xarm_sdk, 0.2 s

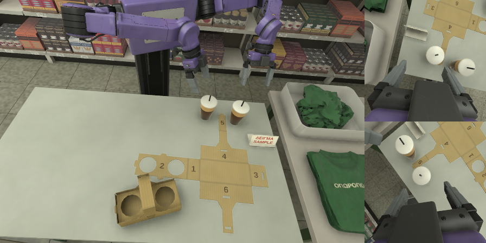R 474 41 209, 33 27 -91, 64 -77 0, 94. L 545 264 209, 40 -15 -91, -35 -94 0, 94. Base. Camera 988 -293 767, -52 27 -81, 38 92 7
right.set_servo_cartesian([473.7, 41.0, 209.4, 179.8, -25.0, 39.6])
right.set_gripper_position(850)
left.set_servo_cartesian([545.2, 263.5, 209.2, -179.9, -25.1, -20.4])
left.set_gripper_position(850)
base.move(0.0, 0.0, 0.0)

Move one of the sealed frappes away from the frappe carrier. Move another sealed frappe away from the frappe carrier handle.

right.set_servo_cartesian([473.8, 40.2, 209.6, 179.8, -25.1, 39.6])
left.set_servo_cartesian([545.3, 261.9, 209.1, -179.8, -25.0, -20.4])
base.move(0.4, 0.0, 1.3)
